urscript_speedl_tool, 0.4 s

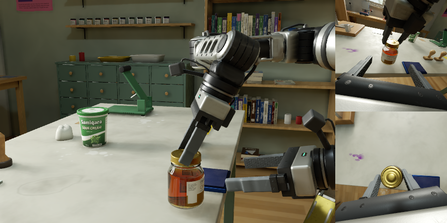R 33 211 603, -44 90 0, 1 0 100, 58. L 132 234 556, -86 25 45, 47 0 88, 100. Camera 325, 0 21 98, 100 1 0

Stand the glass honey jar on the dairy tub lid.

speedl(in_tool([0.133, 0.092, -0.165, 0.00, 0.00, 0.00]), a=5) # right
rq_move(144) # right
speedl(in_tool([0.000, 0.000, 0.000, 0.00, 0.00, 0.00]), a=5) # left
rq_move(22) # left
